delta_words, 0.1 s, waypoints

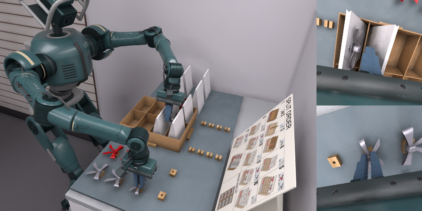R -56 735 599, 0 100 -1, -92 0 40, 8. L 49 650 882, -10 97 -24, -92 0 38, 0. Base. Camera 778, 1 55 83, 100 -1 0

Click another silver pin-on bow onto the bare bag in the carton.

R up 3 tipaway 0 close 1 L right 0 tipaway 0 open 1 B500500500
